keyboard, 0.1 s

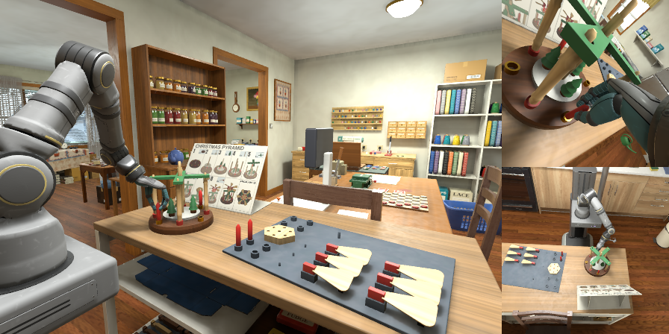R -311 265 822, 4 100 1, 98 -4 19, 7, tips 12 30 105, 20 49 105, 5 49 105. Base. Camera 1190, 0 16 99, 100 0 0

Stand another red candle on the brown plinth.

> z5 thumb 0 -2 0 index 0 1 0 middle 0 1 0
